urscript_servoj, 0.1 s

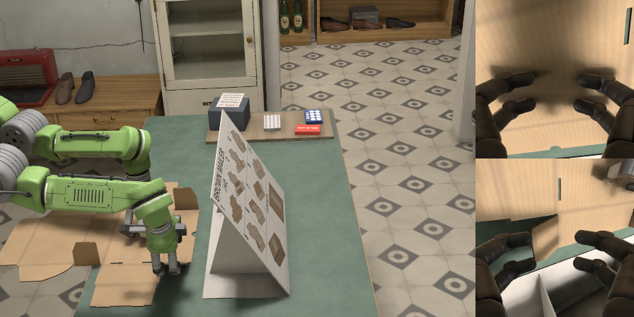R joints 4 37 33 15 60 -106 -62, 653 -131 52, 1 45 -89, 1 89 45, 47, tips 18 -32 131, 18 30 131, -18 30 130, -18 -31 130. L joints -17 17 33 47 40 -118 -47, 565 41 1, 1 -1 -100, 25 97 -1, 46, tips 18 32 131, 18 -31 130, -18 -31 130, -18 32 130. Torso joints 768. Base. Camera 898 -1300 949, -6 87 -49, 100 3 -6
servoj([0.0758, 0.6437, 0.5826, 0.2657, 1.0450, -1.8442, -1.0813]) # right
rq_move(161) # right
set_thumb([0.018, -0.032, 0.131]) # right
set_index([0.018, 0.030, 0.131]) # right
set_middle([-0.018, 0.030, 0.130]) # right
set_ring([-0.018, -0.031, 0.130]) # right
servoj([-0.3043, 0.2881, 0.5832, 0.8148, 0.7058, -2.0640, -0.8222]) # left
rq_move(162) # left
set_thumb([0.018, 0.032, 0.131]) # left
set_index([0.018, -0.031, 0.130]) # left
set_middle([-0.018, -0.031, 0.130]) # left
set_ring([-0.018, 0.032, 0.130]) # left
set_torso([0.768])
set_base([0.000, 0.000, 0.0000])

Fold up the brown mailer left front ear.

servoj([0.0628, 0.6612, 0.5901, 0.2418, 1.1058, -1.8559, -1.0603]) # right
rq_move(170) # right
set_thumb([0.018, -0.028, 0.130]) # right
set_index([0.018, 0.031, 0.131]) # right
set_middle([-0.018, 0.031, 0.130]) # right
set_ring([-0.018, -0.029, 0.130]) # right
servoj([-0.2999, 0.2963, 0.5539, 0.8029, 0.6983, -2.0293, -0.8431]) # left
rq_move(150) # left
set_thumb([0.018, 0.032, 0.133]) # left
set_index([0.018, -0.037, 0.133]) # left
set_ring([-0.018, 0.038, 0.134]) # left
set_torso([0.767])
set_base([0.000, 0.000, 0.0006])
